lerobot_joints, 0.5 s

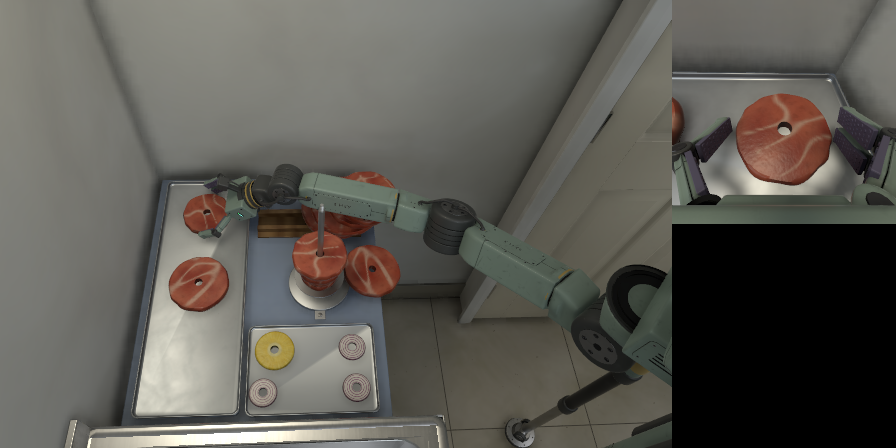R joints 11 73 -70 45 -108 37 -15, 1065 232 27, 66 48 -57, 63 -78 8, 120. Torso joints 607. Base. Camera 389 591 1089, 33 -43 -84, -75 -66 4
{"j1.pos": 11.5, "j2.pos": 73.4, "j3.pos": -70.1, "j4.pos": 44.6, "j5.pos": -107.7, "j6.pos": 36.9, "j7.pos": -15.3, "grip.pos": 100, "t1.pos": 607.4, "forward.pos": 0.0, "left.pos": 0.0, "turn_left.pos": 0.0}

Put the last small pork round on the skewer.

{"j1.pos": 10.1, "j2.pos": 73.3, "j3.pos": -69.7, "j4.pos": 42.2, "j5.pos": -106.8, "j6.pos": 36.1, "j7.pos": -16.9, "grip.pos": 88, "t1.pos": 607.4, "forward.pos": -0.1, "left.pos": -0.2, "turn_left.pos": 0.0}
